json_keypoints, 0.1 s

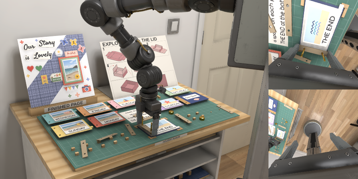R 305 -86 1318, 0 0 -100, 0 -100 0, 110. L 193 441 876, 0 0 -100, -64 -77 0, 93. Base. Camera -842 189 1448, 89 27 -37, 30 -95 3
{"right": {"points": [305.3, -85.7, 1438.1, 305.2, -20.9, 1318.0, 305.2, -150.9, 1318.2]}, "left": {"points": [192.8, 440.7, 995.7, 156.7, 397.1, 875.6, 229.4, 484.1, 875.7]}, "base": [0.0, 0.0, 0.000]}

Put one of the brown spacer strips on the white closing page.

{"right": {"points": [304.7, -86.2, 1438.1, 304.7, -21.3, 1318.0, 304.7, -151.3, 1318.1]}, "left": {"points": [191.9, 440.2, 991.9, 150.6, 390.2, 871.8, 234.0, 490.0, 872.0]}, "base": [-0.2, 0.0, 0.000]}
